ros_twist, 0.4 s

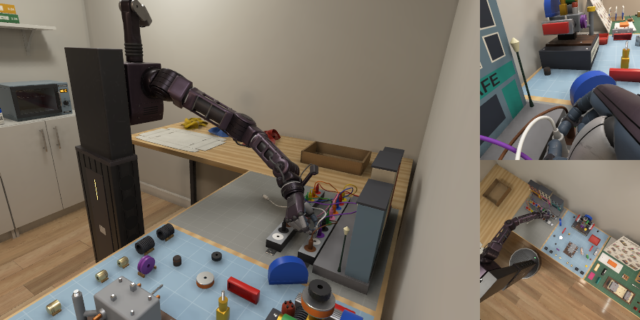R 26 -807 56, 8 -73 -67, -99 -13 2, 1, tips 17 30 91, 15 50 92, 5 38 52, -9 36 47, -18 35 43. Base. Camera -612 -1045 490, 74 58 -35, 63 -78 3

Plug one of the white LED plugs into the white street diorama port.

twist: {linear: {x: 0.000, y: -0.002, z: 0.001}, angular: {x: 0.00, y: 0.00, z: 0.00}}
gripper: {position: 0.000}
thumb: {thumb_x: -0.004, thumb_y: 0.001, thumb_z: 0.000}
index: {index_x: 0.000, index_y: 0.000, index_z: 0.000}
middle: {middle_x: 0.000, middle_y: 0.000, middle_z: 0.000}
ring: {ring_x: 0.000, ring_y: 0.000, ring_z: 0.000}
little: {little_x: 0.000, little_y: 0.000, little_z: 0.000}
cmd_vel: {linear: {x: 0.000, y: 0.000}, angular: {z: 0.000}}
